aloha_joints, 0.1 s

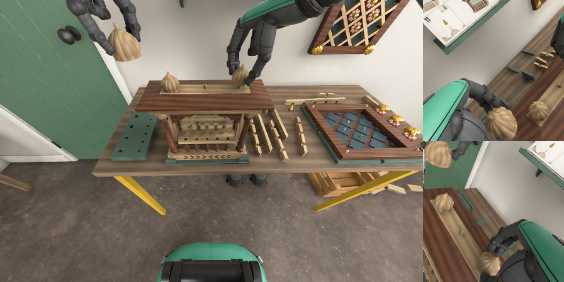R joints 95 47 -52 118 -99 84 -141, 481 -65 280, 0 15 -99, 85 52 8, 31, tips 15 23 124, 23 69 125, 6 70 125, -10 43 56, -22 42 50. L joints 95 52 -38 112 84 -98 36, 488 166 339, -1 -15 -99, -94 35 -4, 45, tips 15 -15 124, 24 -75 126, 7 -75 126, -10 -43 56, -22 -42 51. Torso joints 168. Base. Head 0 38. Camera 181 0 423, 63 0 -78, 0 -100 0
[1.652, 0.904, -0.659, 1.955, 1.466, -1.715, 0.636, 0.47, 0.015, -0.015, 0.124, 0.024, -0.075, 0.126, 0.007, -0.075, 0.126, -0.010, -0.043, 0.056, -0.022, -0.042, 0.051, 1.665, 0.817, -0.903, 2.061, -1.733, 1.472, -2.462, 0.33, 0.015, 0.023, 0.124, 0.023, 0.069, 0.125, 0.006, 0.070, 0.125, -0.010, 0.043, 0.056, -0.022, 0.042, 0.050, 0.168, 0.000, 0.000, 0.000, 0.000, 0.668]

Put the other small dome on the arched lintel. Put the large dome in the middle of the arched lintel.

[1.652, 0.903, -0.660, 1.955, 1.466, -1.716, 0.636, 0.31, 0.016, -0.031, 0.122, 0.022, -0.065, 0.124, 0.007, -0.068, 0.124, -0.010, -0.043, 0.055, -0.022, -0.042, 0.051, 1.653, 0.823, -0.906, 2.069, -1.740, 1.463, -2.462, 0.17, 0.016, 0.039, 0.120, 0.022, 0.061, 0.123, 0.007, 0.062, 0.123, -0.010, 0.043, 0.056, -0.021, 0.041, 0.051, 0.168, 0.000, 0.000, 0.000, 0.003, 0.667]
